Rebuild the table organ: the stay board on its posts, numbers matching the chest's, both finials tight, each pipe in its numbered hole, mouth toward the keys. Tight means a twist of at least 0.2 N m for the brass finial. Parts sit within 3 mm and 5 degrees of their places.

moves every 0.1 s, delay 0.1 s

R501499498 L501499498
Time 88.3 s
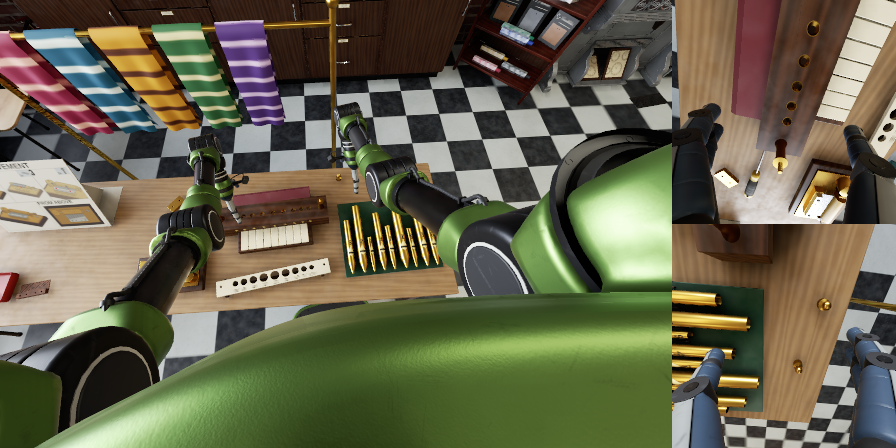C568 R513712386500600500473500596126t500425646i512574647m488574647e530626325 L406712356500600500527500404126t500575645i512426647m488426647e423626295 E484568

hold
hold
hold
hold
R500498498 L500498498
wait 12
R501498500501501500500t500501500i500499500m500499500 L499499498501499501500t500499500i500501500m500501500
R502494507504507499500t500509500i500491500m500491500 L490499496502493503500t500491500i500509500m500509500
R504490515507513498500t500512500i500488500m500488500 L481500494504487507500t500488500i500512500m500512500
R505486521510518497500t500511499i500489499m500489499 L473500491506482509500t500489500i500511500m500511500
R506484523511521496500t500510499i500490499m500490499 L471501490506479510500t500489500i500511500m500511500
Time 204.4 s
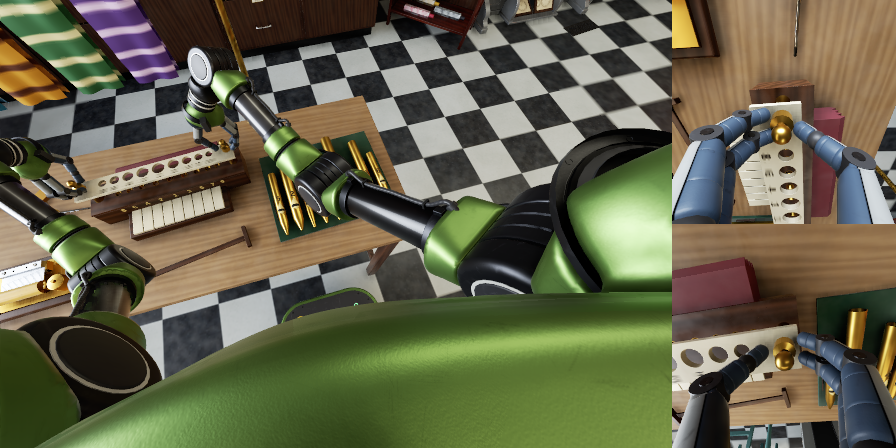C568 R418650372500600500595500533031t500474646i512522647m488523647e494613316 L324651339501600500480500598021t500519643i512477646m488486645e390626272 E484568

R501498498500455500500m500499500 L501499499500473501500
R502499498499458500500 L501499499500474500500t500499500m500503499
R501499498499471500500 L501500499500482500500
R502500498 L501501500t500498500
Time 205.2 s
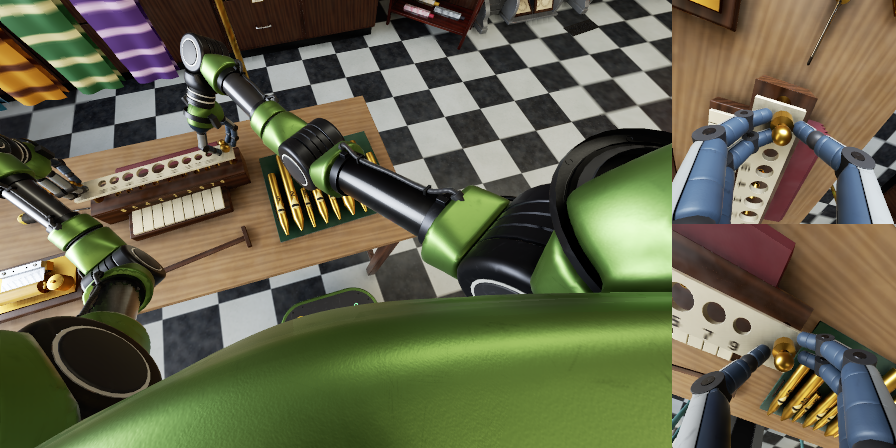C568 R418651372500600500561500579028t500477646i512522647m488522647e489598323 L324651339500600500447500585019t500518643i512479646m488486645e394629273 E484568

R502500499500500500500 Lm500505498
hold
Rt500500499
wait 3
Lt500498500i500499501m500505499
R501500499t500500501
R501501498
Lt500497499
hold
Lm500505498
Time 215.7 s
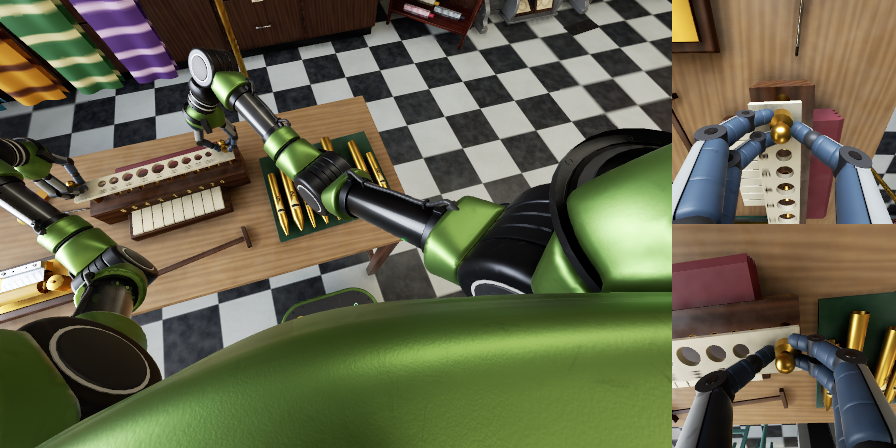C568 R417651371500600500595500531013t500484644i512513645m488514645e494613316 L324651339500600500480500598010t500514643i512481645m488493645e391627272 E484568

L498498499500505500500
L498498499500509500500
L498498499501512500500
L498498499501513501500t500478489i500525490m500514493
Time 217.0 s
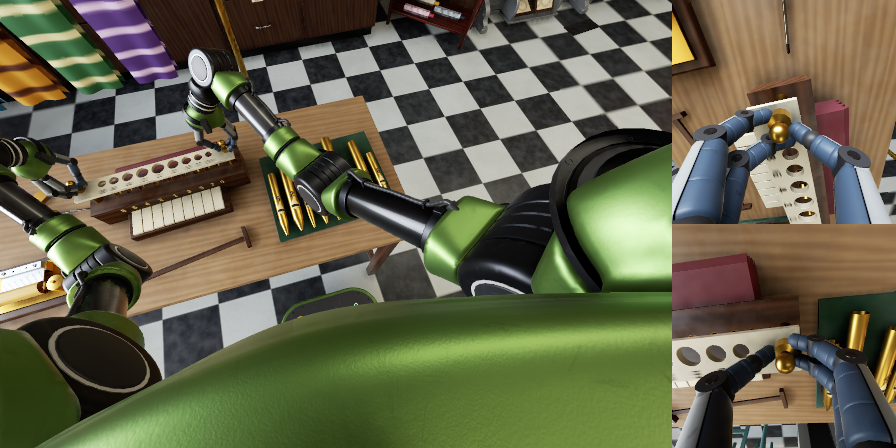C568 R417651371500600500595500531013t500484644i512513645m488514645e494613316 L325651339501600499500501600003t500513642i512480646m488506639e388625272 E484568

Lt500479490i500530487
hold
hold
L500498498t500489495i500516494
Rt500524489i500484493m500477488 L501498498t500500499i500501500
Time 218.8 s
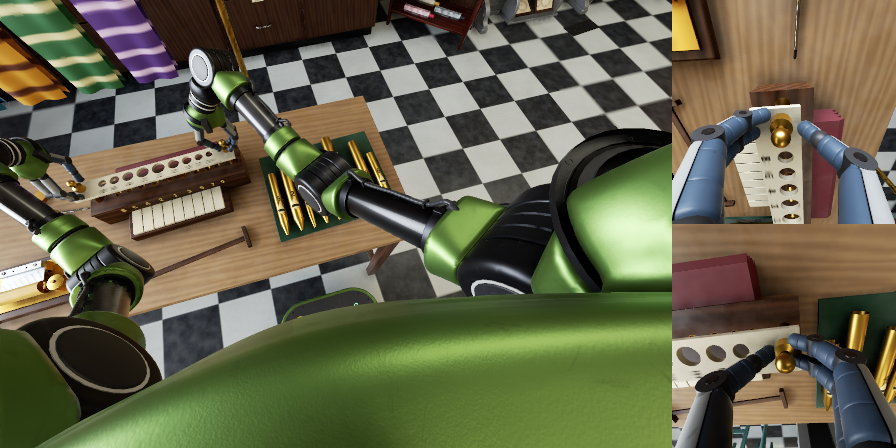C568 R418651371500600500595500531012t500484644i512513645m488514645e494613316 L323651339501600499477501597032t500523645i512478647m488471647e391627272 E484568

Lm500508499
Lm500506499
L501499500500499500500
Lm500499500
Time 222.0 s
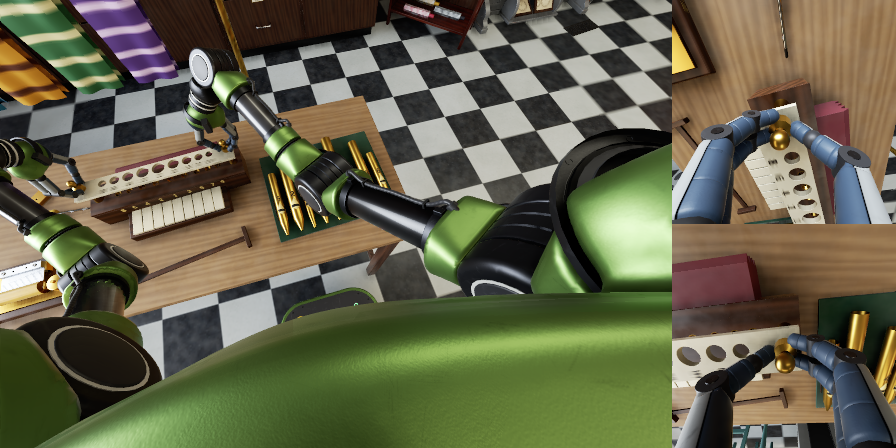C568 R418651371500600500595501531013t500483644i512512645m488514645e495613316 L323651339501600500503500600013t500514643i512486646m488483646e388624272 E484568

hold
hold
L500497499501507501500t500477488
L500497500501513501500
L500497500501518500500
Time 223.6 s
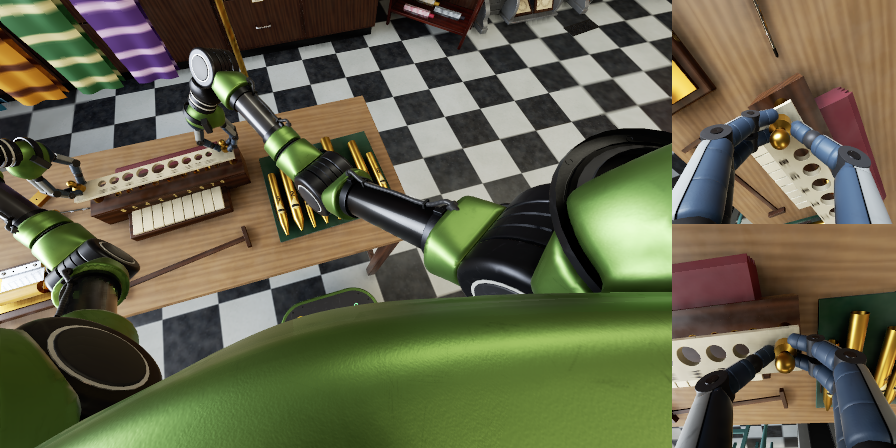C568 R417651371499600500595501531012t500483644i512513645m488514645e494613316 L323651339501600499526500596013t500515644i512486646m488484646e385621273 E484568

hold
hold
R501499499500500500500
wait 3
R502498499t500516494i500489495m500482492 L501497500t500484493i500514495m500515494
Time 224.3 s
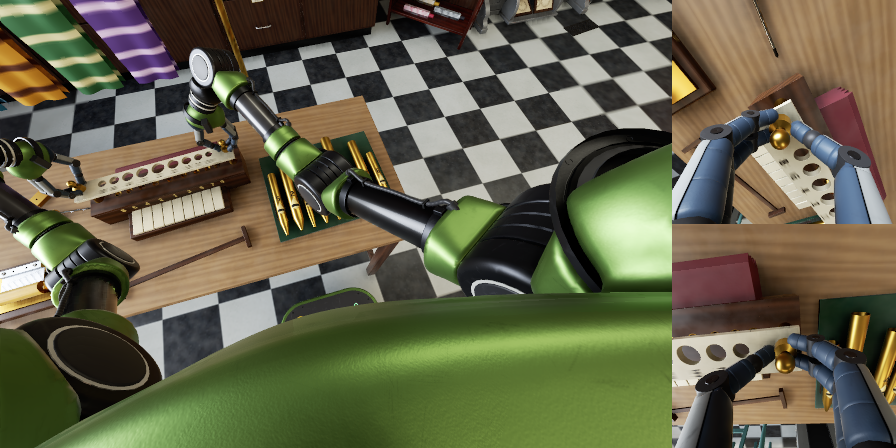C568 R417651372499600500595501532012t500484644i512512645m488514645e494613317 L323651339501600499526500596013t500515644i512486646m488484646e385621274 E484568

R502497499500502499500t500505499i500497499m500495498 L502496499t500495499i500504499m500505499
Rt500499500i500501500m500501500 Lt500501500i500499500m500499500
R502494499t500498500i500502500m500502500 L502494499t500502500i500498500m500498500
R503481499t500497500i500503500m500502500 L503481499t500503499i500498499m500497499
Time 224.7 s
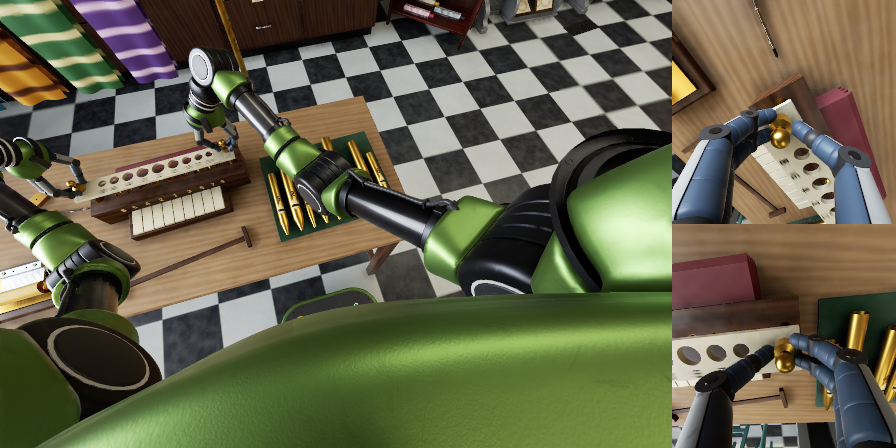C568 R418651371500600499595500531017t500482645i512515646m488516645e494613316 L324651339501600500527500596017t500517644i512483646m488482647e385621273 E484568

R506466497501501500500t500501499i500499499m500499499 L507466499t500499499i500501499m500502499
R520462488501504500500t500496500i500506500m500505500 L524461499500501500500t500504500i500495500m500497500
R536469477501507500500t500492501i500510501m500509501 L543467499500501500500t500511501i500489500m500490500
R550478468501509500500t500492501i500511501m500510501 L559475499500502500500i500489501
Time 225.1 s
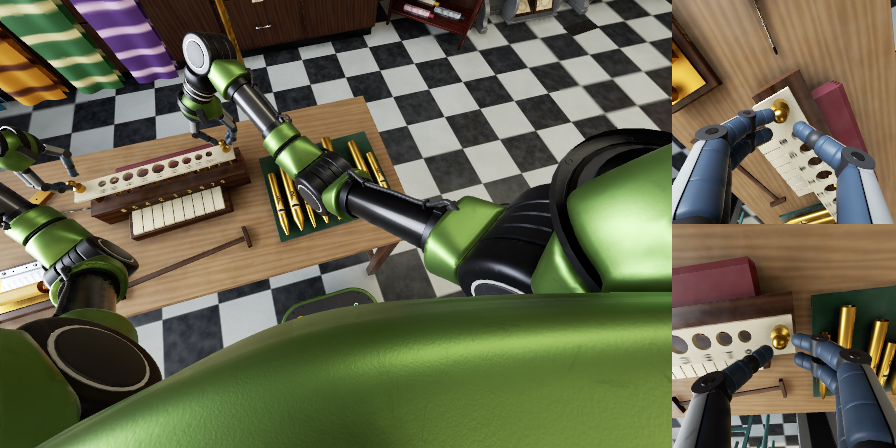C568 R421641370500600500596500528023t500479644i512518646m488519645e495613316 L327641339500600500528500596023t500520644i512480646m488480646e385620274 E484568

R557483463501510500500m500507501 L568479499500502500500t500508501m500493500
R561487461500511499500t500497500 L572484500500503500500t500504501
R563490462500511499500 L573487501499504499500i500498500
R565493465500512499500i500501500 L573492504499505499500
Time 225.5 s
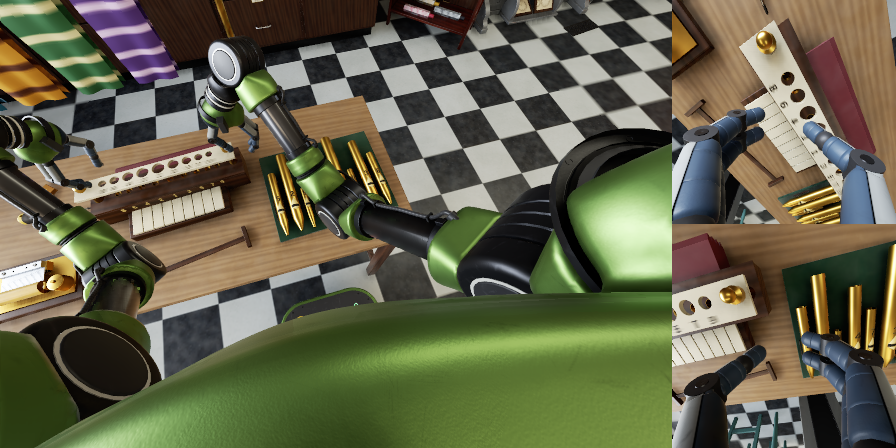C568 R441635357499600502599500515039t500471645i512527646m488527646e506630307 L352634339499600500531500595042t500530645i512471647m488471646e397630274 E484568

R567497469500513499500 L573496507499507499500t500501500
R569501473500514499500 L573501510500508499500
R570505478500514499500 L573504513500510499500
R571509483501515499500 L572507515500511499500
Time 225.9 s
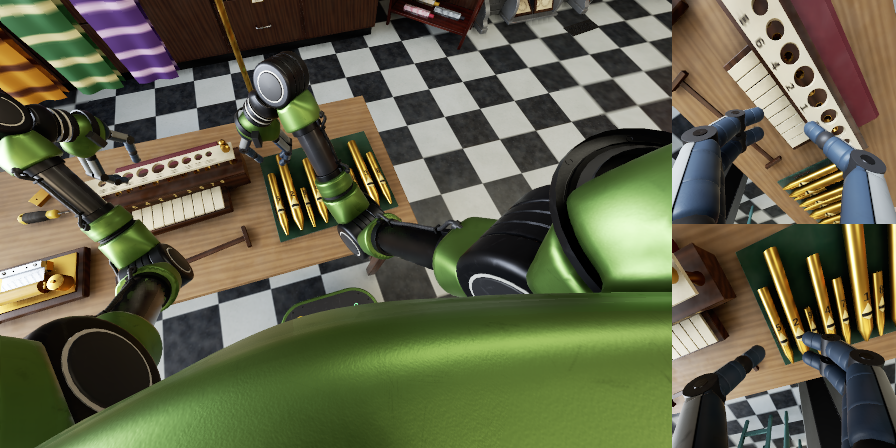C568 R460635348499600503600500502039t500471645i512528646m488527646e516638300 L372634342500600500538500593043t500531645i512470647m488471646e405634275 E484568

R571512488501515499500 L571509517500512500500
R572515492501515499500 L570512518500512500500
R571518496500515499500 L569514519500513500500
R571520499501516499500 L569516520500513499500
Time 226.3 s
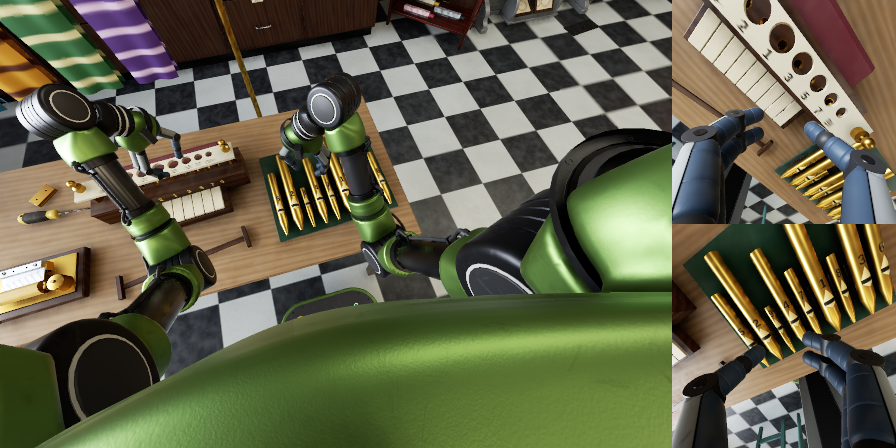C568 R483639344500600504599500485039t500471645i512528646m488527646e529646291 L396637348500600500550500587043t500531645i512470647m488471646e416638276 E484568

R570522501501516499500 L568517521500514499500
R569523502501516499500 L568517521500514499500
R568524503501515499500 L567517521500514500500
R568524504501515499500 L567517522501514500500
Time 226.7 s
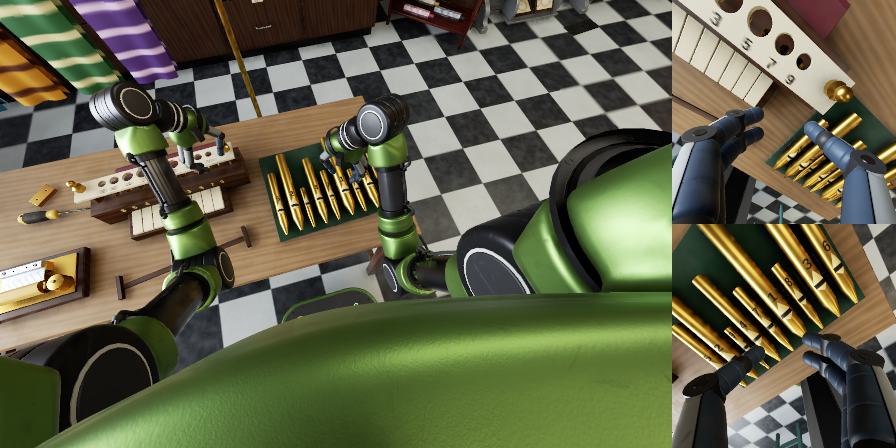C568 R506646345501600505594501467039t500471645i512528646m488527646e541651280 L418643355500600499563501578043t500531645i512470647m488471646e426640277 E484568

R568524504502516498500 L567518521501514500500
R568523504502516498500 L567518521501514499500
R568523504502516499500 L567517521500514499500
R568523504502515499500 L567517521500514499500
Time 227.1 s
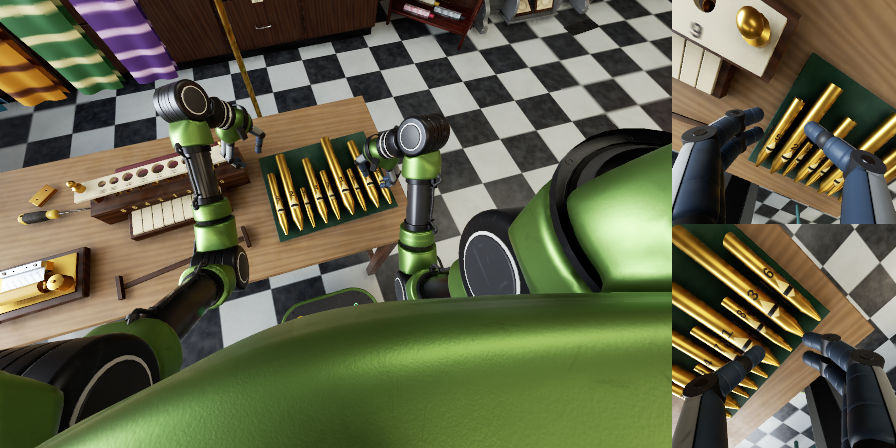C568 R528654346503600506587500451039t500471645i512528646m488527646e547653269 L440649362499600500575501566043t500531645i512470647m488471646e435640278 E484568

R568524504502515499500 L567517522500514499500
R568524504501516499500 L567517521501514499500
R568524504501516499500 L567517521501514499500
R568524504501516498500 L566517521501514500500
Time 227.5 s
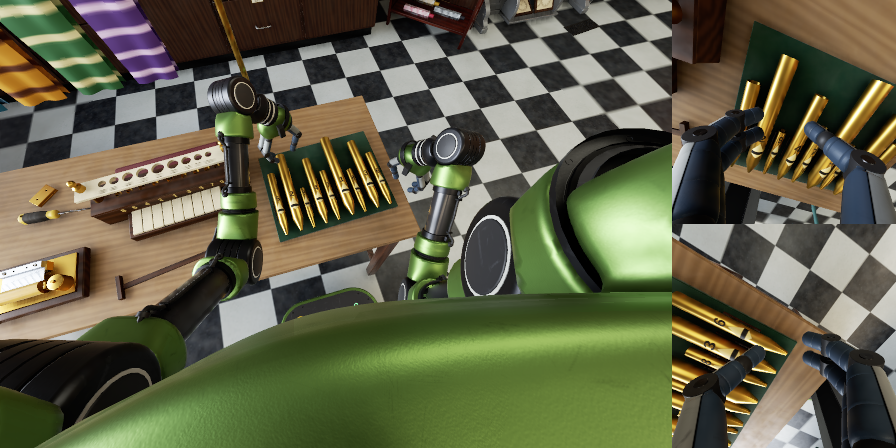C568 R551662348504600507577501436039t500471645i512528646m488527646e547653262 L463655370500600499585501553043t500531645i512470647m488471646e443638283 E484568

R565522504502515498500 L566517521501514500500
R547516502 L566517521501514500500
R525508501501506499500 L563518520501514499500
L549523515501511499500
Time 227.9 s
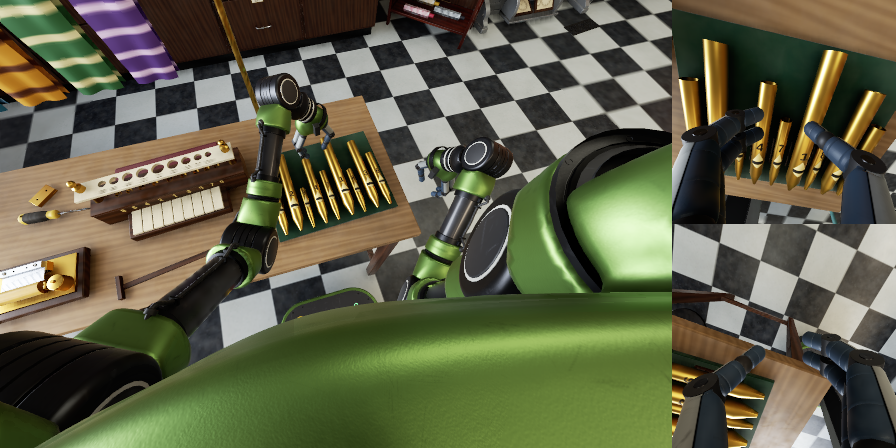C568 R570669349505600507567502425039t500471645i512528646m488527646e547653261 L485661377499600499592501539043t500531645i512470647m488471646e451633289 E484568

L532527510501507499500
R500499499 L516522504
hold
hold
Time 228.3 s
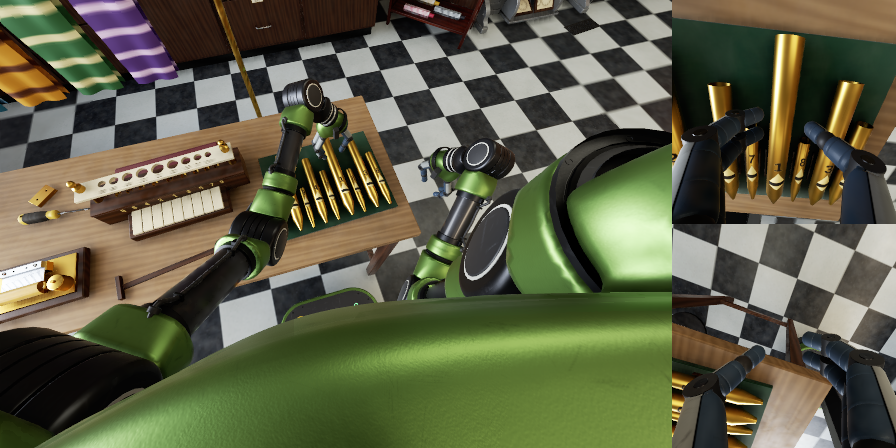C568 R571669349506600507566502425039t500471645i512528646m488527646e547653262 L496669380500600500595501531043t500531645i512470647m488471646e457629293 E484568

hold
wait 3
R498499499 L498500500
R497499500 L497500499
hold
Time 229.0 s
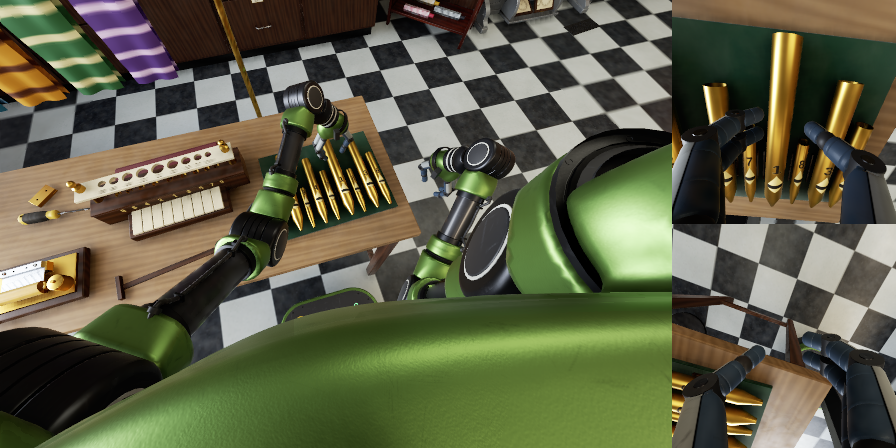C568 R571669349506600507566501424039t500471645i512528646m488527646e547653262 L496670380500600500595500531043t500531645i512470647m488471646e457629293 E484568

hold
hold
L498500498500501500500
L497503498
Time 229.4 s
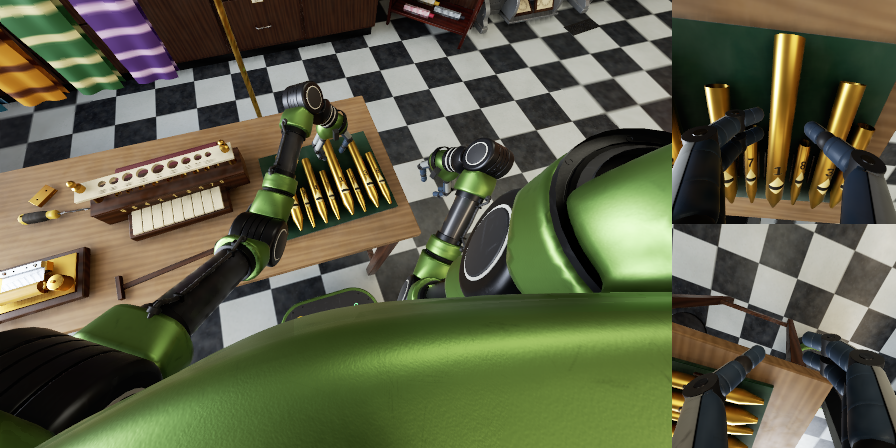C568 R571669349506600507566501424039t500471645i512528646m488527646e547653262 L495670380500600500595500531043t500531645i512470647m488471646e457629292 E484568

L497510498
L498518498
L499521498
L500519498
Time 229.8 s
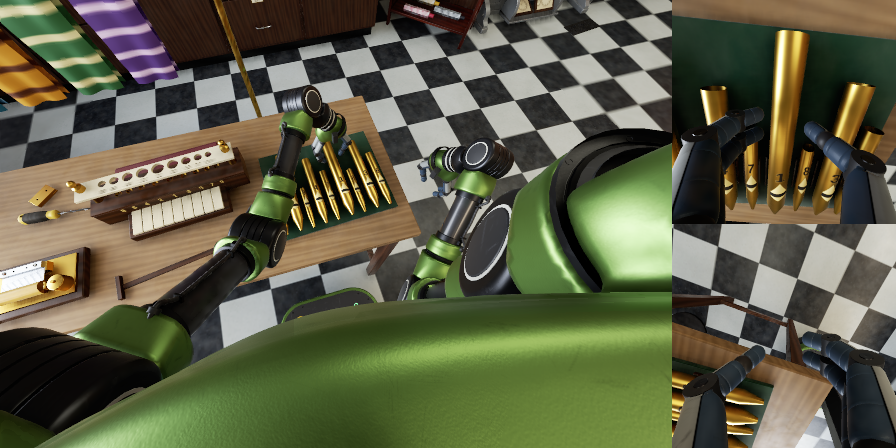C568 R571669349506600507566501424039t500471645i512528646m488527646e547653262 L495674380500600500595500530043t500531645i512470647m488471646e456629292 E484568

L500513499
L500509499
hold
L499502499
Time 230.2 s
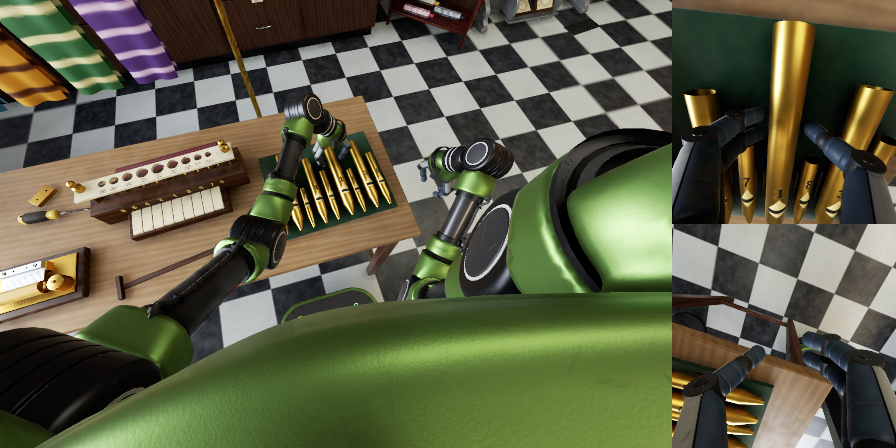C568 R571669349506600507566501425039t500471645i512528646m488527646e547653262 L495679380500600500595500530043t500531645i512470647m488471646e456630291 E484568

hold
Lt500496500i500504500m500503500
Lt500488500i500512500m500511500
Lt500488500i500512500m500511500
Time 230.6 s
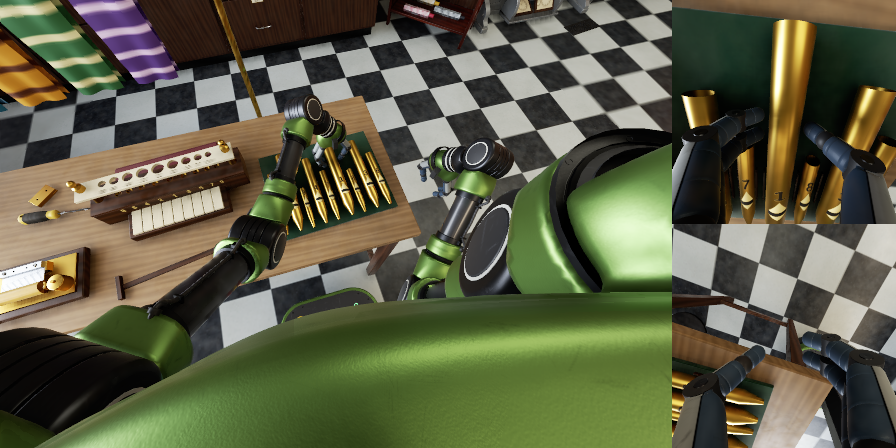C568 R571669349506600507566501424039t500471645i512528646m488527646e547653262 L495679380500600500595500530039t500529645i512472647m488473646e456630291 E484568

Lt500496499i500503499m500502500
Lt500487494i500509496m500508497
Lt500476488i500518492m500517493
Lt500472486i500523491m500522491
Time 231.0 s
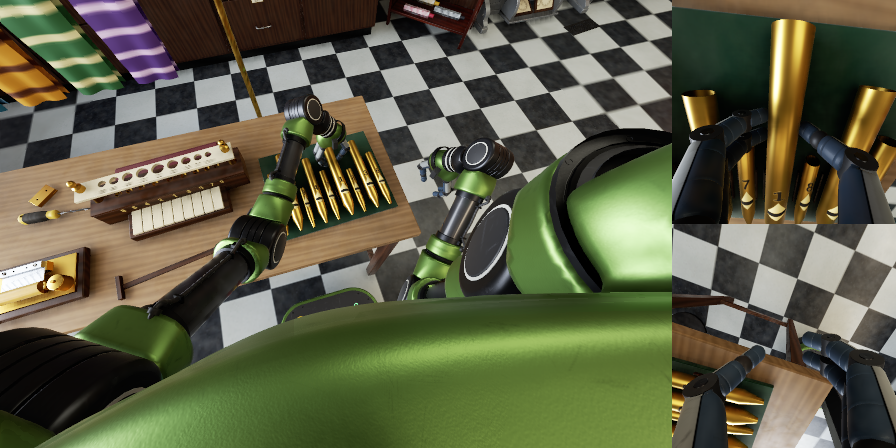C568 R571669349506600507566501424039t500471645i512528646m488527646e547653262 L495679380500600500595500530029t500522645i512477646m488477646e456630291 E484568

Lt500474488
Li500525491m500524491
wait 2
L496482498501500500500
L490466496503500501500
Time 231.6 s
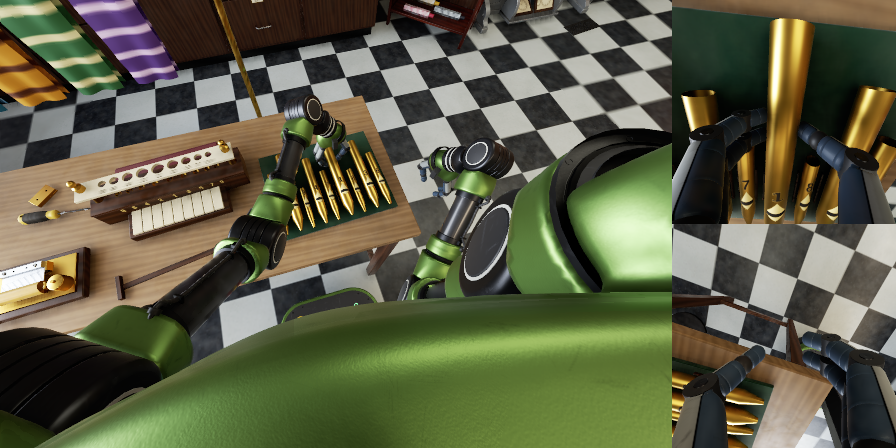C568 R571669349506600507566501424039t500471645i512528646m488527646e547653262 L495678380500600500595500530027t500521644i512477646m488477646e456630291 E484568

L480451494507500502500
L470446490510501503500
L462445488513501504500
L457446487514501505500
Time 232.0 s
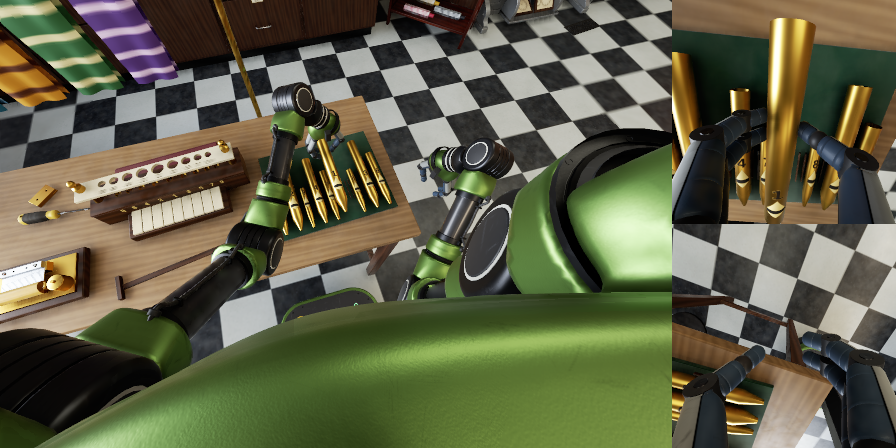C568 R571669349506600507566501425039t500471645i512528646m488527646e547653262 L486662378497599511595499530027t500521644i512477646m488477646e453634287 E484568

L454449486516500505500
L451452486517500505500
L448456485518500506500
L446458484518500506500
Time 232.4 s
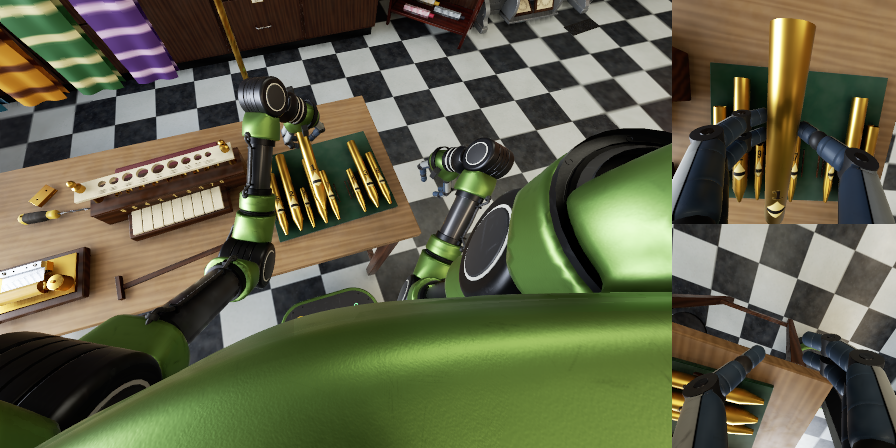C568 R571669349506600507566501425039t500471645i512528646m488527646e547653262 L471645374492595530596499529027t500521644i512477646m488477646e448639280 E484568

L445460484518501506500
L444461484519501506500
L443463484519501506500
L443464484520500507500
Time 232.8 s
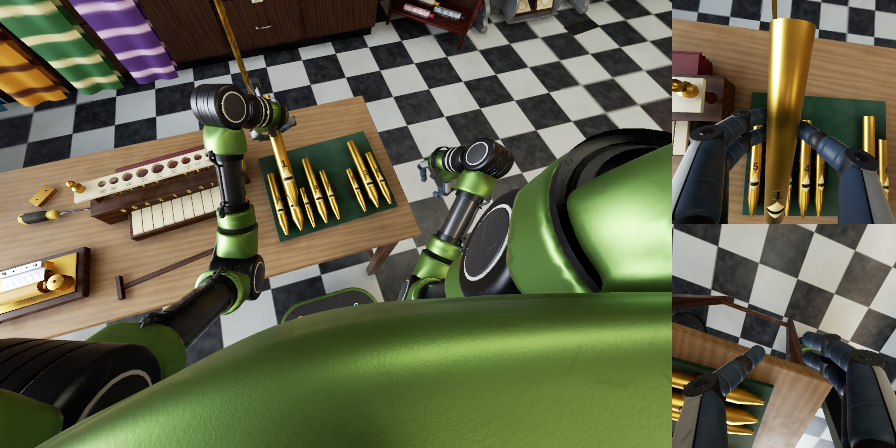C568 R571669349506600507566501425039t500471645i512528646m488527646e547653262 L455634371487587548596498528027t500521644i512477646m488477646e443642275 E484568

L443465483520500507500
L443465483520500506500
L442465484520500506500
L442465484520500506500
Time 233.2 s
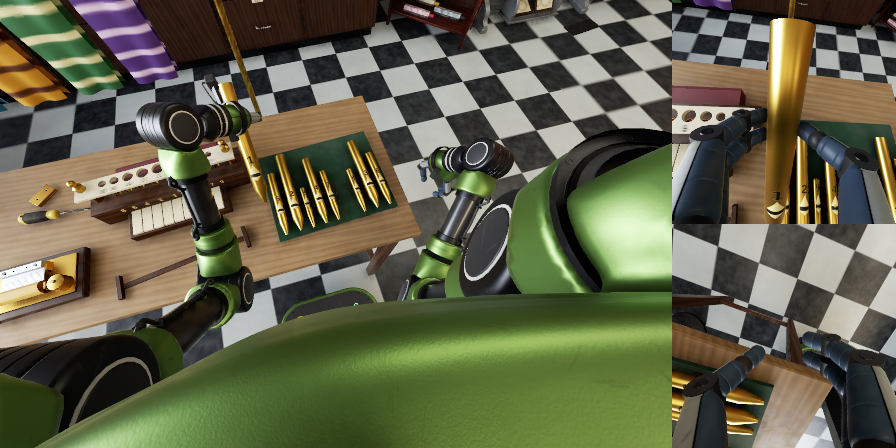C568 R571669350506600507566501425039t500471645i512528646m488527646e547653262 L436622366482573567596499527027t500521644i512477646m488477646e437646268 E484568

R500499499 L442466484520500507500
L443466484520500507500
L442467484520501507500
L442468484521501506500
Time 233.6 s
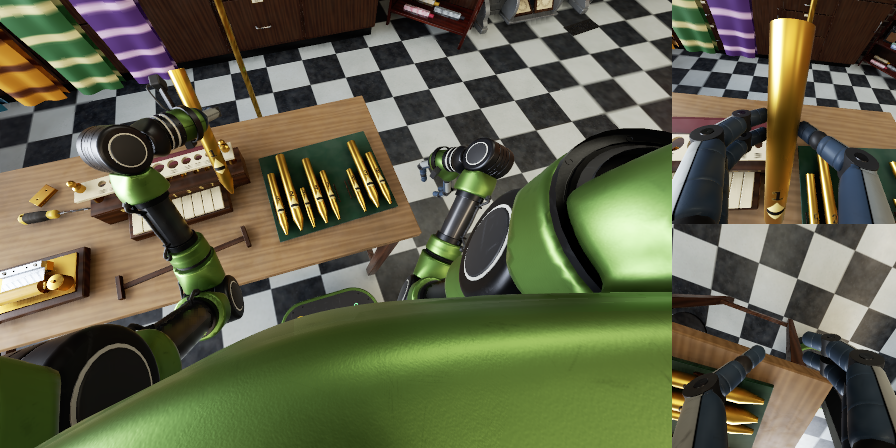C568 R571669350506600507566501425039t500471645i512528646m488527646e547653262 L416610362478554581596499526027t500521644i512477646m488477646e431647262 E484568

L440470484521500506500
L440473484522500506500t500475490m500525490
L438478483522500507500
L437484483522500507500
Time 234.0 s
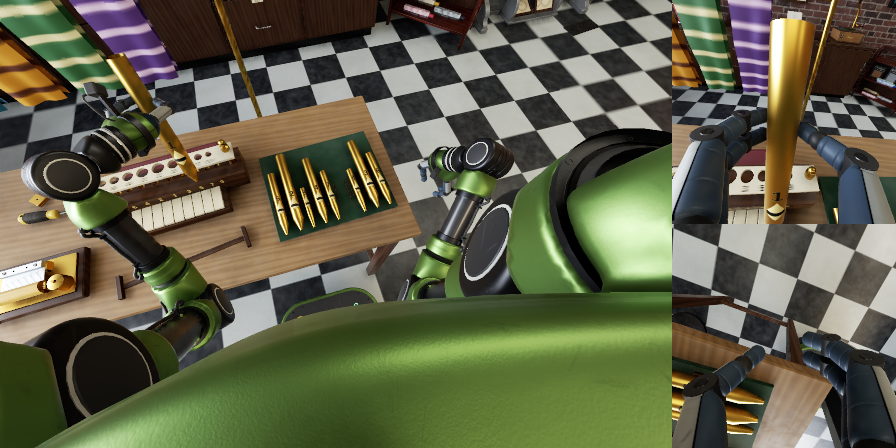C568 R571669350506600507566501425039t500471645i512528646m488527646e548653262 L394599357476528593597499525028t500522644i512477646m488477646e424648255 E484568

L436493483523500507500
L439502484522500506500
L456505488516499505500
L476503492509499503500
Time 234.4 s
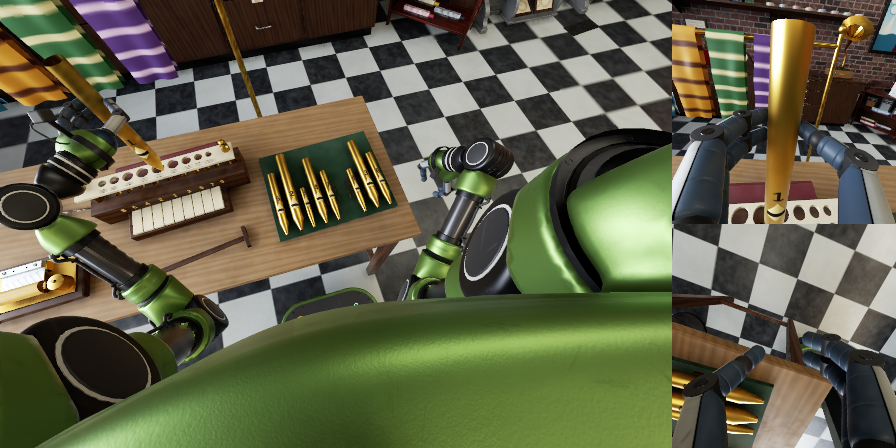C568 R571669350506600507566501425039t500471645i512528646m488527646e548653262 L376598353476505597597500524028t500522644i512478646m488478646e422649250 E484568

L493500497
hold
hold
L501499499
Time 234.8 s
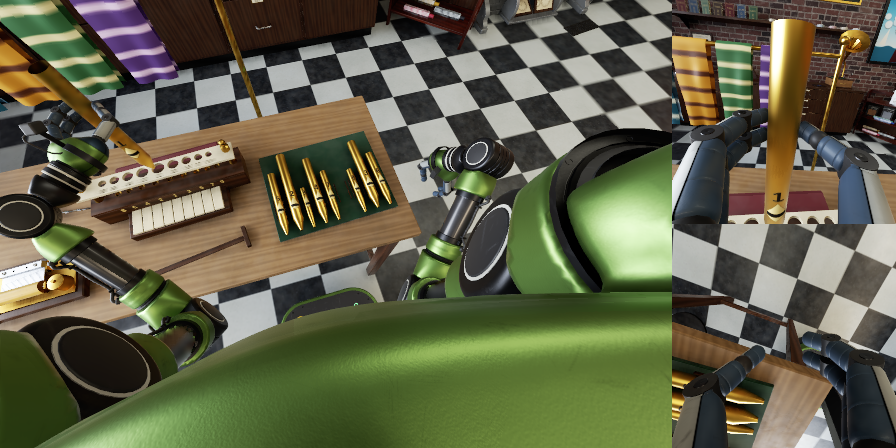C568 R571669350506600507566501424039t500471645i512528646m488527646e548653262 L372598352475500597597501525028t500522644i512478646m488478646e422649249 E484568

hold
hold
L502499499
hold
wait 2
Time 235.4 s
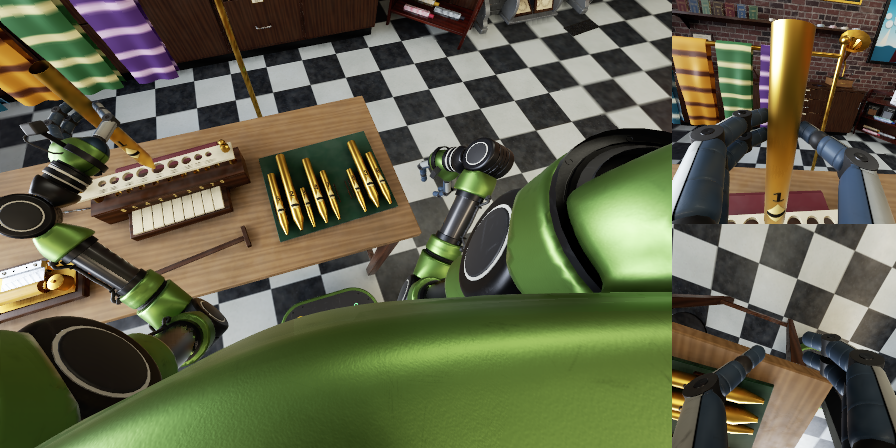C568 R571669350506600507566501424039t500471645i512528646m488527646e548653262 L372598352475500597597501525028t500522644i512478646m488478646e422649248 E484568

L501499499
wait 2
L499501504500501500500
L498504507
L498512507
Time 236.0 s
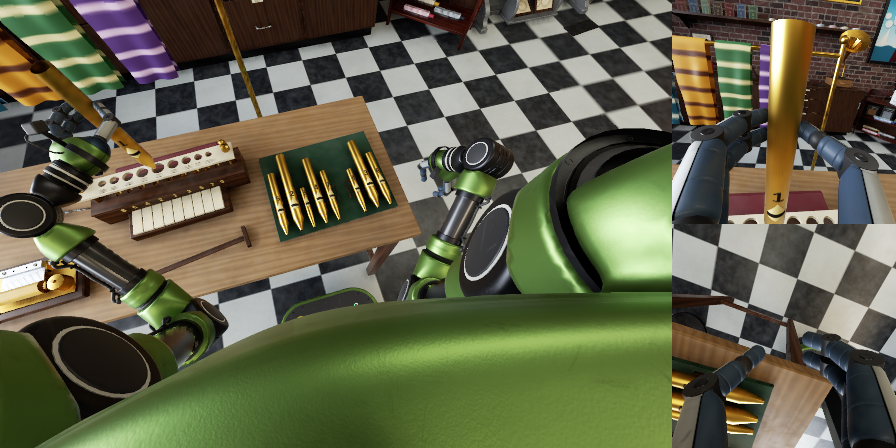C568 R571669350506600507566501425039t500471645i512528646m488527646e548653262 L372599353476500597597501524028t500522644i512478646m488478646e421649249 E484568

L499521504
L500531501
L500536499
L501536499
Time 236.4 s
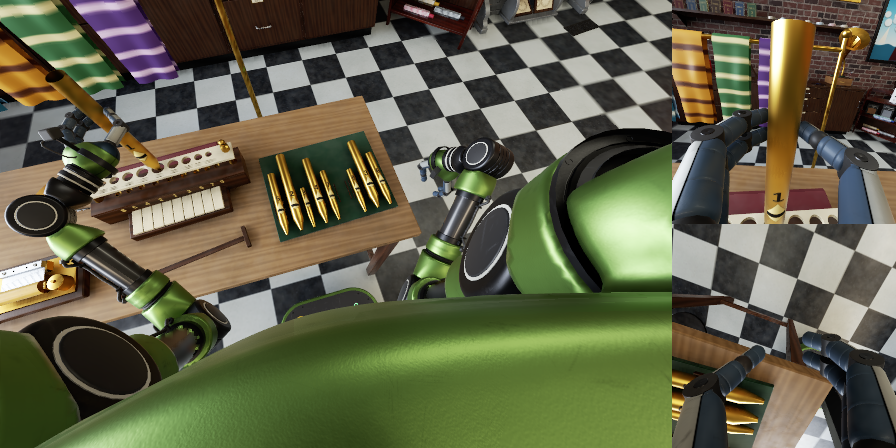C568 R571669350506600507566501425039t500471645i512528646m488527646e548653262 L372606355476500597597501524028t500522644i512478646m488478646e423650248 E484568

L500530499
L501522499
L500515499
L501510498
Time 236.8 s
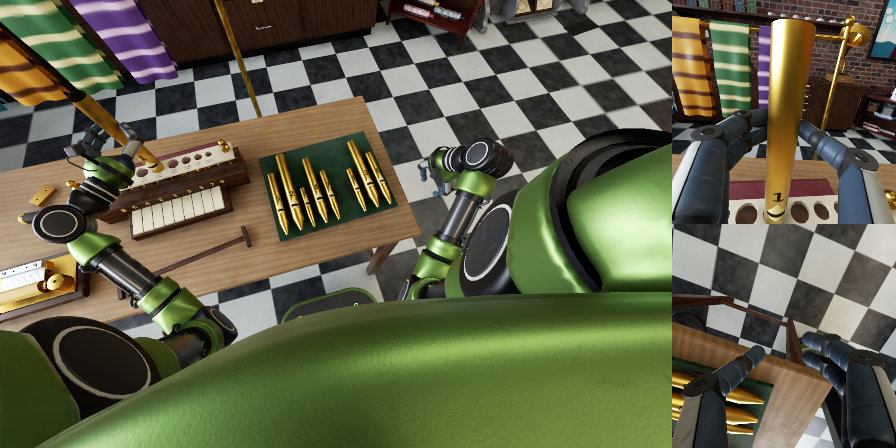C568 R571669350506600507566501424039t500471645i512528646m488527646e548653262 L372616355476500597597501524028t500522644i512478646m488478646e427651244 E484568

L500507499
hold
L500501499
hold
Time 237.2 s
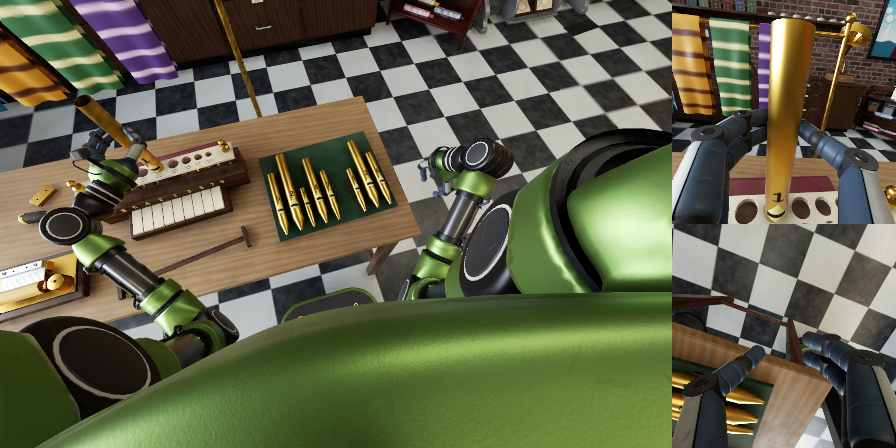C568 R571669350506600507566501424039t500471645i512528646m488527646e547653262 L371618355476500597597501524028t500522644i512478646m488478646e428651244 E484568

hold
Lt500487496i500513496m500513496
L500500499t500499500i500501500m500501500
Lt500501500i500499500m500499500
Lt500502500i500497500m500497500
L501500497t500503500i500496500m500496500
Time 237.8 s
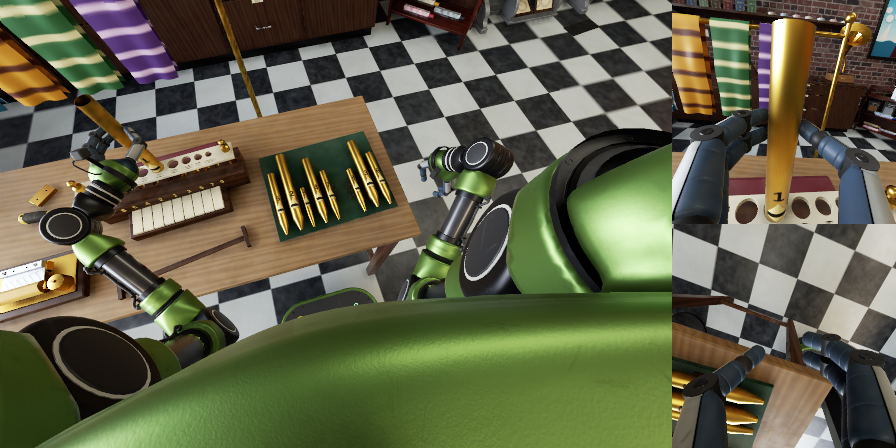C568 R571669350506600507566501424039t500471645i512528646m488527646e547653262 L371618355476500597597501524031t500524645i512476647m488476646e428651244 E484568

L501500495
L502499493t500502500i500497500
L502498491t500502500m500498500
L504497484t500503500
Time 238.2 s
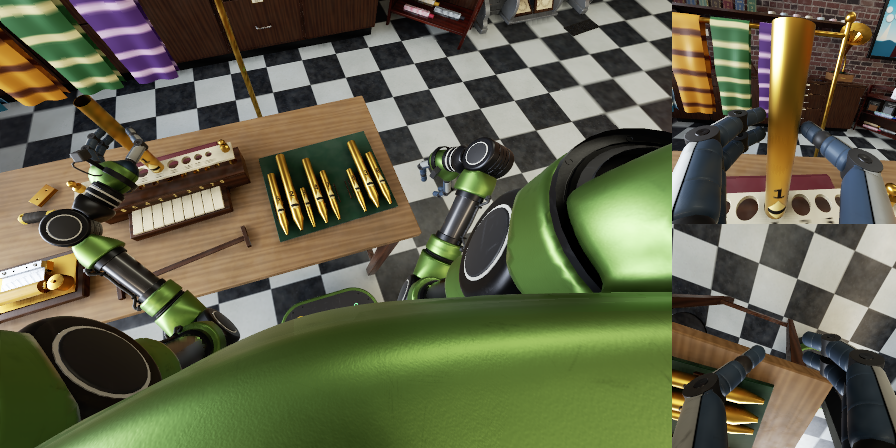C568 R571669350506600507566501425039t500471645i512528646m488527646e548653262 L372619353476500597597501524038t500527645i512472647m488473646e428651243 E484568

L509496477499500500500t500501500i500501500m500501500
L523499476495500500500m500501500
L537502483489499499500
L550509497484498497500
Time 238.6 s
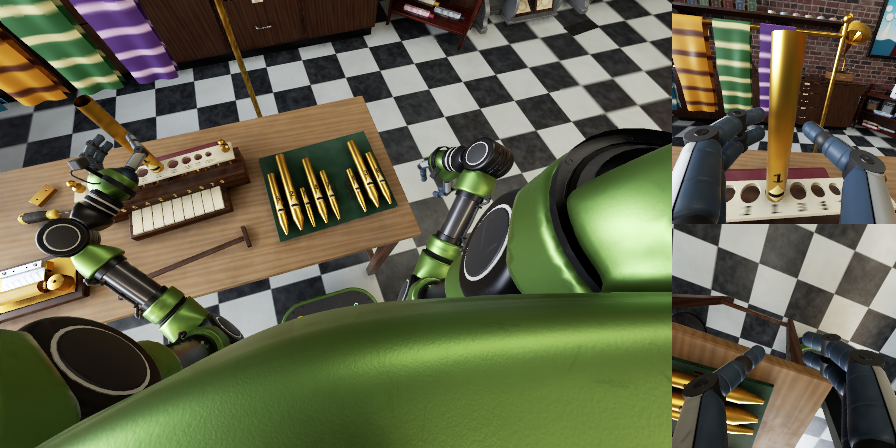C568 R571669350506600507566501425039t500471645i512528646m488527646e548653262 L375618347476502597597501524040t500529645i512472647m488472646e432652239 E484568

L558513509480497496500
L562517517478497496500
L562518520478497496500
L562518521478497496500
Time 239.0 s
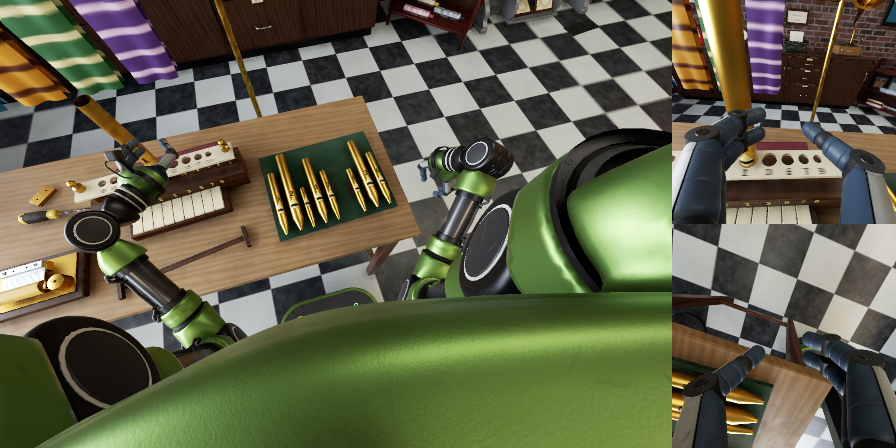C568 R571669350506600507566501424039t500471645i512528646m488527646e547653262 L395623350473526593596503527039t500529645i512473647m488473646e439653235 E484568

L562518521478497496500
L562518522477497496500
L562518522477497496500
L562518522477497496500
